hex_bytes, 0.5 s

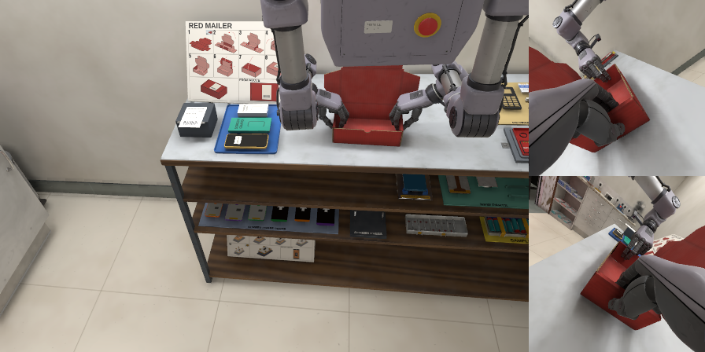R 371 944 1124, -20 98 4, -97 -20 16, 3, tips 14 37 124, 21 55 125, 5 55 124, -12 43 55, -28 40 51. L 157 948 1159, 20 98 -4, -97 20 16, 13, tips 14 -38 122, 22 -66 126, 5 -66 125, -12 -43 56, -28 -40 51. Base. Camera 987, -6 71 70, 100 9 0

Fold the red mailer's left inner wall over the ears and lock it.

800800800800800800FFF8008008008008008008008008008008008008008008008018217F69107FB800FE78048118118018087EE8008197F3800800800800800800800800800
